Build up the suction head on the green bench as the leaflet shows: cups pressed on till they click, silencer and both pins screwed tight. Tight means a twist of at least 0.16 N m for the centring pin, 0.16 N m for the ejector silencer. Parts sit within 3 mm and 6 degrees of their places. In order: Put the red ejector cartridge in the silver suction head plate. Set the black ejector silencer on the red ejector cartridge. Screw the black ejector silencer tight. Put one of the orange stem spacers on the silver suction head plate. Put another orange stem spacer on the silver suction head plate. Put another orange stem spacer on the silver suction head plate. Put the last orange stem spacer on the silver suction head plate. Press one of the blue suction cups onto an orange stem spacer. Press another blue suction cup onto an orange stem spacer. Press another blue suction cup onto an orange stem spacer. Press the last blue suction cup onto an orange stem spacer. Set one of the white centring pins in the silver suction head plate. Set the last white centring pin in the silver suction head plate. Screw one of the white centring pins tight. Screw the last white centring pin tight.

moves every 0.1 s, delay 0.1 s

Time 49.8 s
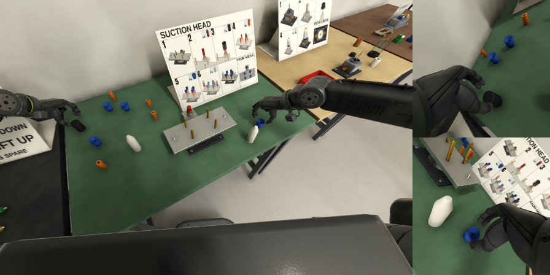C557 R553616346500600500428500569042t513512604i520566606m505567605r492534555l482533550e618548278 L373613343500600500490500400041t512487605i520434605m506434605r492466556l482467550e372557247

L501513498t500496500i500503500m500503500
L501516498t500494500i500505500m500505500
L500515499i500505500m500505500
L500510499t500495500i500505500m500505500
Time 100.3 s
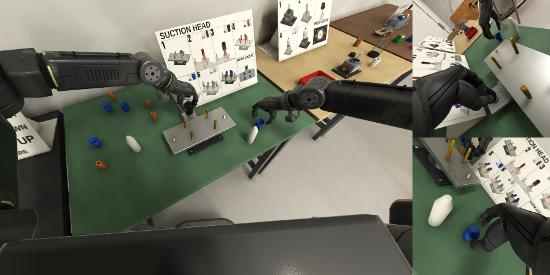C557 R553616346500600500428500569042t513512604i520566606m505567605r492534555l482533550e618549278 L483607353499600500410499456019t522476604i518443605m504445605r491464547l481465543e407541298

L499499498500488500500
L499499498
hold
Lt487469485i499518494
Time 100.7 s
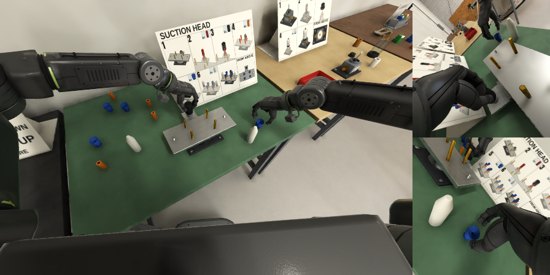C557 R553616346500600500428500569042t513512604i520566606m505567605r492534555l482533550e618549278 L483607353499600500412500453019t520476604i519444605m505444605r491464547l481465543e407541298

L498499500500502500500
L497499501500509500500
L497498502500515500500i498515495
L497498502500515499500
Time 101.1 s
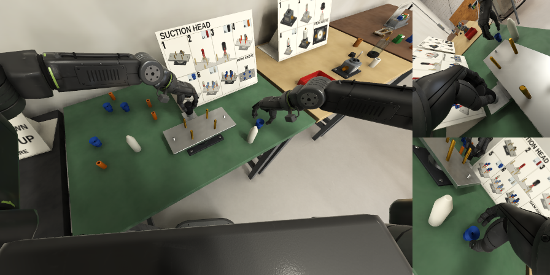C557 R553616346500600500428500569042t513512604i520566606m505567605r492534555l482533550e618549278 L483607353500600500410500456018t520476604i521446605m505444605r491464547l481465543e406543298

L497498501500511499500
hold
hold
hold
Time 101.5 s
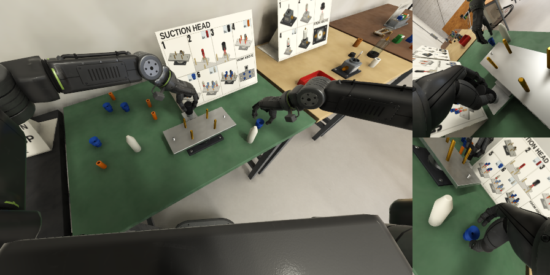C557 R553616346500600500428500569042t513512604i520566606m505567605r492534555l482533550e618549278 L482607353500600500406500466017t522475604i522445605m505444605r491464547l481465543e406545298

hold
Li497513495
hold
Lt491484495i498506498m500509497
Lt499500500i499500500m500501500
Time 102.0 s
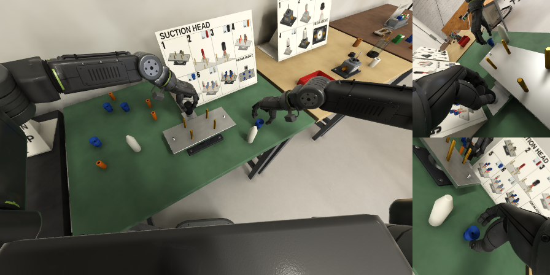C557 R553616346500600500428500569042t513512604i520566606m505567605r492534555l482533550e617549279 L482607353500600500406500467017t521475604i522446605m506444606r491464547l481465543e406546299

L497497503t500501500i500499500m500499500
L497496502t499502500i500499500m500499500
Lt497502500i500499500m500499500
Lt497502500i500499500m500498500
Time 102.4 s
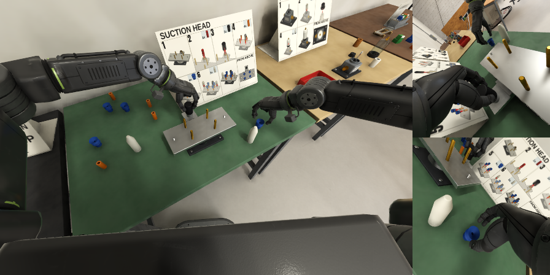C557 R553616346500600500428500569042t513512604i520566606m505567605r492534555l482533550e618549278 L482606353500600500405500467024t523478604i523442606m506441606r491464547l481465543e407546298

Lt495508500i499494499m500492499r500502502l500501503
Lt492510500i499492499r500501503
Lt492508500i497493499m500496499r500502505l501502505
Lt495503500i498498500r500500504l501500503
